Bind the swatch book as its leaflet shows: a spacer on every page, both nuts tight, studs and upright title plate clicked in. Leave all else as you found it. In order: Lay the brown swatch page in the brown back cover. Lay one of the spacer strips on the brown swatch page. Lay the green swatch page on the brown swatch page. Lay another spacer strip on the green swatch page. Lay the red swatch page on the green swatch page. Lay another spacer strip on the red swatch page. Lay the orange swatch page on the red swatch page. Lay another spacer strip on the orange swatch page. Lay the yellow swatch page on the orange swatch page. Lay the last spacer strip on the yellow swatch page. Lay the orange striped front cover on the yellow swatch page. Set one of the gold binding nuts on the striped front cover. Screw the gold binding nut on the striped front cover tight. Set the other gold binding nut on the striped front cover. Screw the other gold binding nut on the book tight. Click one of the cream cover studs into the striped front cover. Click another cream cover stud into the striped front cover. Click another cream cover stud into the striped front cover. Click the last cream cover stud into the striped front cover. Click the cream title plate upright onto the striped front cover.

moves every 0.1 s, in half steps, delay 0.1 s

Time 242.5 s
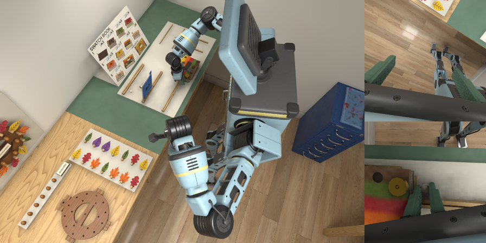C563 R523827485534594494484500401015e555734529 L511727330500600499516501599110e539702265

hold
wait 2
R506474495500496500500
R514444491502490501500
R518428493504478501500
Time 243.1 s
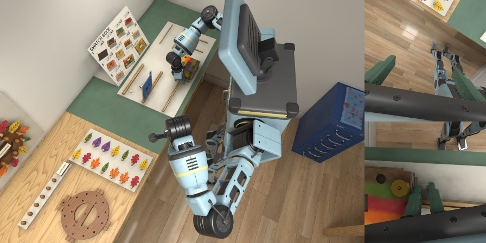C563 R524821485533594496488500401015e557731531 L511727330500600499516501599110e539702265

R522428504507466500500
R525446544503452500500e526464519
R527472581498444496500e547472528
R528502579496452495500e546490525
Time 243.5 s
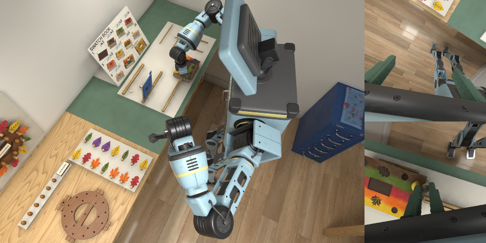C563 R529810490532594507516502401015e560725533 L511727330500600499516501599110e539702265

R525522554497466498500e532502514
R516522525498482499500e515504506
R502506507
hold
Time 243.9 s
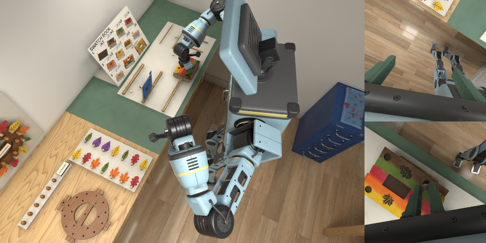C563 R533813500532594512536500407015e567724537 L511727330500600499516501599110e539702265

hold
R506512499
R511524498
R508522499
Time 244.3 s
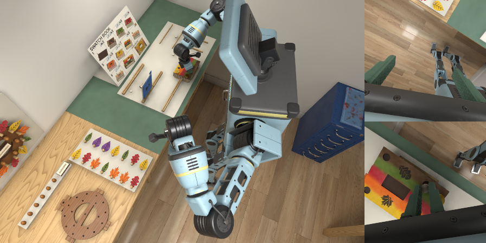C563 R534815500532594512536500407015e567725537 L511727330500600499516501599110e539702265

R502512501
R500510500
R500510500
R500508500
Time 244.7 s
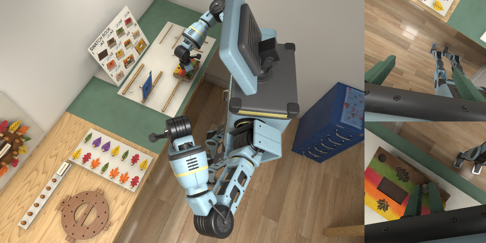C563 R534818500532594512536500407015e567726537 L511727330500600499516501599110e539702265

R500508500
R500510500
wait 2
R500502500
R500498500
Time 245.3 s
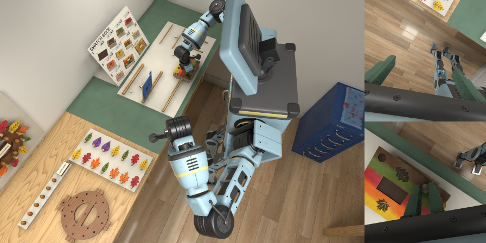C563 R534818500532594513536500407015e567727536 L511727330500600499516501599110e539702266

hold
hold
hold
hold
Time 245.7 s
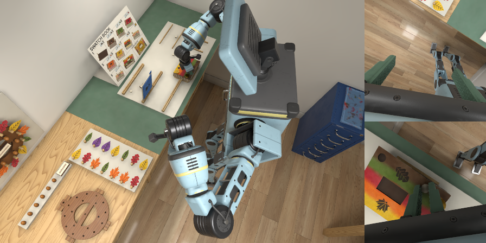C563 R534818500532594512536500407015e567727537 L511727330500600499516501599110e539702265

hold
R500500500
hold
hold
R500500500500500500510
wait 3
